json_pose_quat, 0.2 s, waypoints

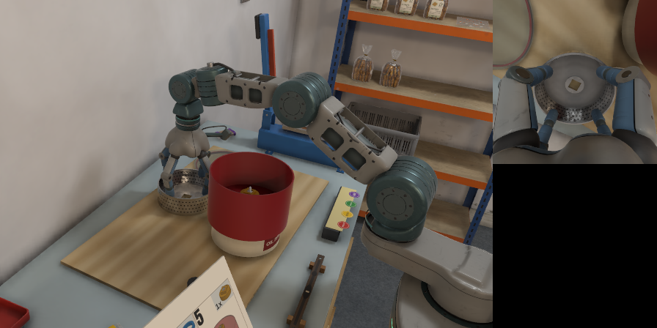R 730 -140 66, 0 0 -100, 21 98 0, 107, tips 0 -64 158, 63 0 158, 0 62 158, -63 0 158. Base. Camera 272 756 695, 28 -83 -49, -93 -36 9
{"arm": {"position": [0.730, -0.140, 0.066], "rotation": [0.000, -0.105, -0.995, 0.001], "gripper": 0.107, "thumb": [0.000, -0.064, 0.158], "index": [0.063, 0.000, 0.158], "middle": [0.000, 0.062, 0.158], "ring": [-0.063, 0.000, 0.158]}, "base": [0.000, 0.000, 0.000]}

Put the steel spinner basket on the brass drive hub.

{"arm": {"position": [0.730, -0.141, 0.071], "rotation": [-0.001, -0.105, -0.994, 0.001], "gripper": 0.132, "thumb": [0.000, -0.074, 0.156], "index": [0.075, 0.000, 0.156], "middle": [0.000, 0.077, 0.156], "ring": [-0.076, 0.000, 0.156]}}
